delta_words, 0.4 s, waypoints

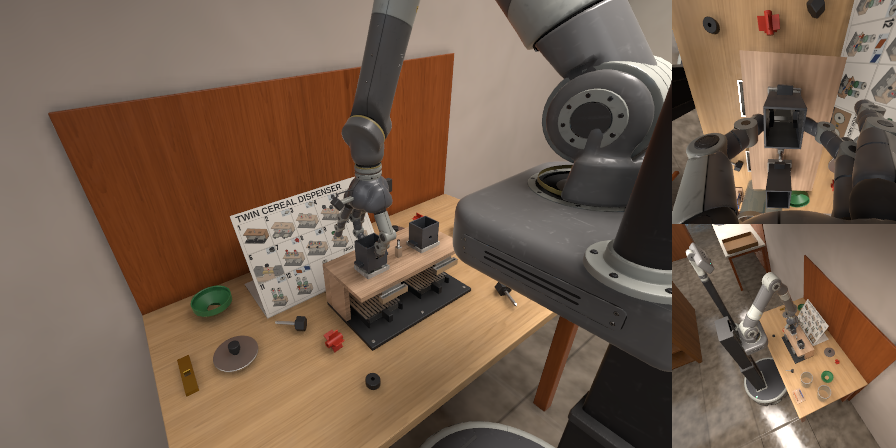R 49 456 726, 0 100 0, -55 0 84, 45, tips 0 -35 175, 30 100 175, 0 33 178, -30 95 176. Base. Camera 678, -4 48 88, 100 8 0

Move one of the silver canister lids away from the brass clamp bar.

R down 5 near 1 tipaway 1 close 15t500518495i500500500m500473491r500500500 B500500500
